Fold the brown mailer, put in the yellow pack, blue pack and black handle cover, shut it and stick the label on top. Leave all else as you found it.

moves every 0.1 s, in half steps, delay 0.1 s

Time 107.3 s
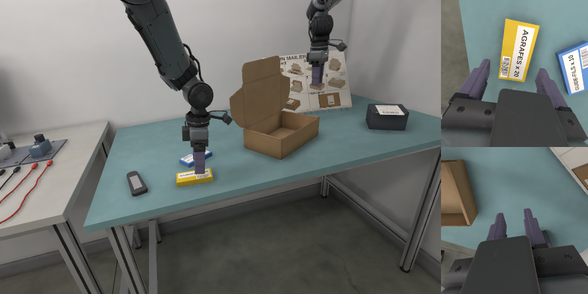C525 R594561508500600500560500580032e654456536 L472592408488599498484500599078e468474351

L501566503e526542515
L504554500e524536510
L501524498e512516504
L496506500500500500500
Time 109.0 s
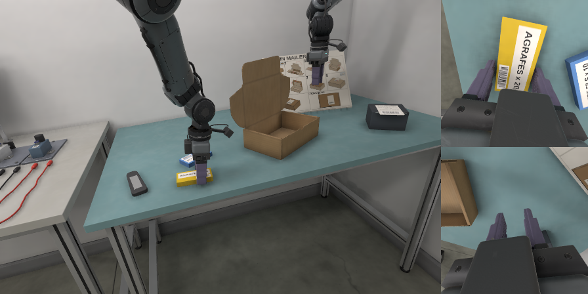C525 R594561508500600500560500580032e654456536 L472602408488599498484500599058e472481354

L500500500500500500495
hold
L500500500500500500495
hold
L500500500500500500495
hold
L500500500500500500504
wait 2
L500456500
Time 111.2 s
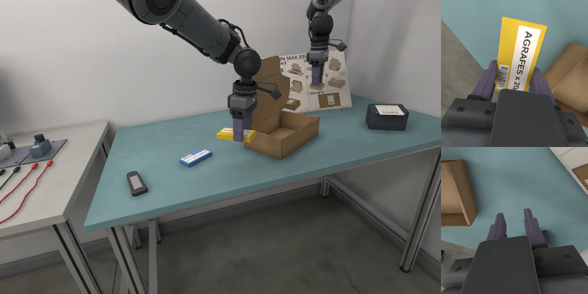C525 R594561508500600500560500580032e654456536 L509575421489599506546500589055e471483359

L580502569500516500500e547556590
L580502569500516500500e554550589
R500500500 L580500569500514500500e560544590
L580500569500514500500e563536589
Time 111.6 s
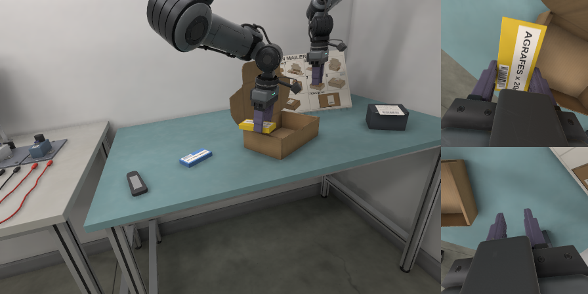C525 R594561508500600500560500580032e654456536 L527576436490599507557500582055e481495378

L577502569500516500500e564526587
L580500569500516500500e566518584
L580500569500514500500e566510579
L576504567500514500500e562504573
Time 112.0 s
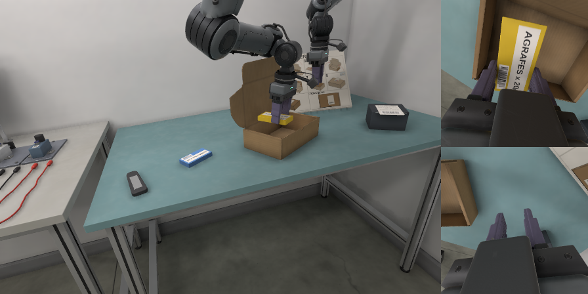C525 R594561508500600500560500580032e654456536 L545576452491599508566500575055e495501398

L568514561500512500500e556500559
L548542539500508500500e537508520
L524574519501504498500e518512491
L505594503501502498500
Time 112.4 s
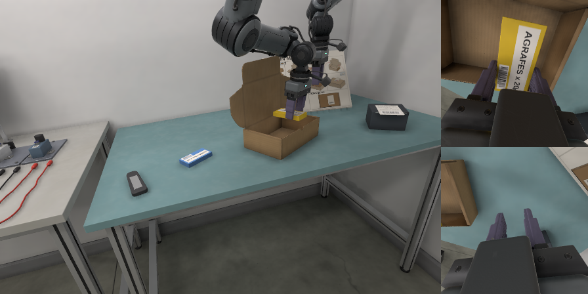C525 R594561509500600500560500580032e654456536 L559580465491599508572501569055e508502410

L498596499
L495564502
L496530498
L497516496
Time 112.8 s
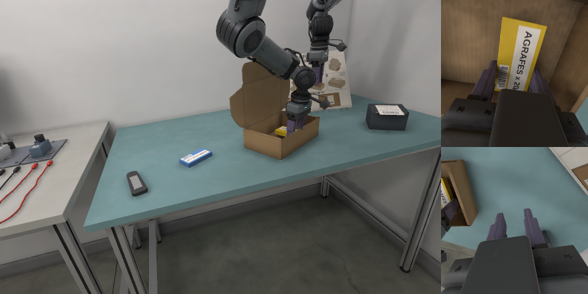C525 R594561508500600500560500580032e654456536 L560599465492599508573501569055e510502411

L498514499
hold
hold
hold
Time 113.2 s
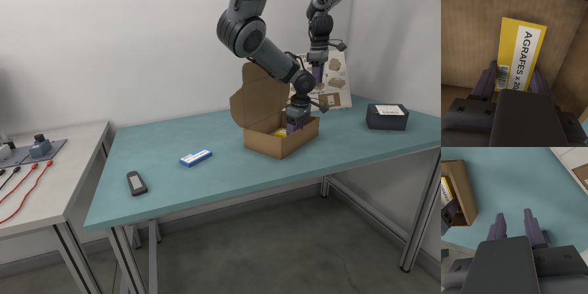C525 R594561508500600500560500580032e654456536 L560601465492599509573500569055e510502411

hold
hold
L498502499500500500515
hold
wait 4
